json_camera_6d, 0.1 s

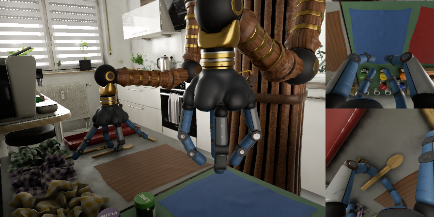R -189 157 858, 6 97 22, 60 14 -79, 26, tips 0 -23 163, 144 0 159, 0 23 162, -144 0 159. L 112 99 453, 5 97 22, 99 -2 -16, 44, tips 0 32 179, 31 0 179, 0 -32 179, -32 0 179. Base. Camera 1100, -5 -97 -22
{"right": {"position": [-0.189, 0.157, 0.858], "rotation": [0.801, -0.173, 0.573, 0.596, 0.143, -0.790], "gripper": 0.026, "thumb": [0.000, -0.023, 0.163], "index": [0.144, 0.000, 0.159], "middle": [0.000, 0.023, 0.162], "ring": [-0.144, 0.000, 0.159]}, "left": {"position": [0.112, 0.099, 0.453], "rotation": [0.147, -0.227, 0.963, 0.988, -0.018, -0.156], "gripper": 0.044, "thumb": [0.000, 0.032, 0.179], "index": [0.031, 0.000, 0.179], "middle": [0.000, -0.032, 0.179], "ring": [-0.032, 0.000, 0.179]}, "base": [0.000, 0.000, 0.000]}

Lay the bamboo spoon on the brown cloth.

{"right": {"position": [-0.189, 0.159, 0.859], "rotation": [0.802, -0.173, 0.572, 0.595, 0.143, -0.791], "gripper": 0.027, "thumb": [0.000, -0.023, 0.162], "index": [0.147, 0.000, 0.157], "middle": [0.000, 0.023, 0.163], "ring": [-0.147, 0.000, 0.157]}, "left": {"position": [0.112, 0.099, 0.453], "rotation": [0.147, -0.227, 0.963, 0.988, -0.018, -0.156], "gripper": 0.044, "thumb": [0.000, 0.032, 0.179], "index": [0.032, 0.000, 0.179], "middle": [0.000, -0.031, 0.179], "ring": [-0.031, 0.000, 0.179]}, "base": [0.000, 0.000, 0.000]}
